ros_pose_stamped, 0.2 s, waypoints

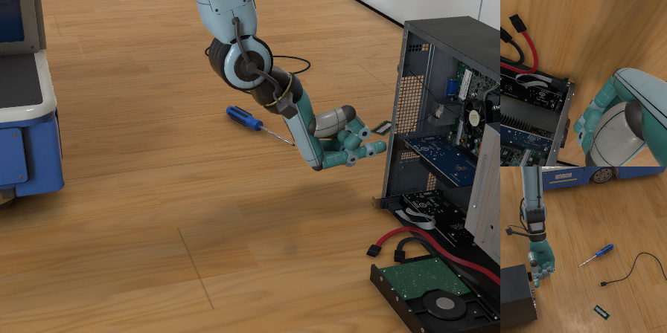R 424 745 93, 17 98 -10, -15 -7 -99, 0, tips 25 52 96, 20 57 148, 7 52 89, -12 48 79, -27 46 71. Camera 1283 236 573, -83 29 -47, 32 95 3
pose: {position: {x: 0.4236, y: 0.7449, z: 0.0925}, orientation: {x: -0.731, y: 0.115, z: -0.014, w: 0.672}}
gripper: {position: 0.0000}
thumb: {thumb_x: 0.0247, thumb_y: 0.0523, thumb_z: 0.0955}
index: {index_x: 0.0204, index_y: 0.0570, index_z: 0.1482}
middle: {middle_x: 0.0072, middle_y: 0.0521, middle_z: 0.0887}
ring: {ring_x: -0.0120, ring_y: 0.0476, ring_z: 0.0786}
little: {little_x: -0.0266, little_y: 0.0458, little_z: 0.0711}

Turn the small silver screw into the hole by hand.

pose: {position: {x: 0.4288, y: 0.7474, z: 0.0901}, orientation: {x: -0.731, y: 0.115, z: -0.014, w: 0.672}}
thumb: {thumb_x: 0.0247, thumb_y: 0.0524, thumb_z: 0.0955}
index: {index_x: 0.0201, index_y: 0.0573, index_z: 0.1487}
middle: {middle_x: 0.0071, middle_y: 0.0514, middle_z: 0.0888}
ring: {ring_x: -0.0122, ring_y: 0.0470, ring_z: 0.0787}
little: {little_x: -0.0265, little_y: 0.0458, little_z: 0.0710}
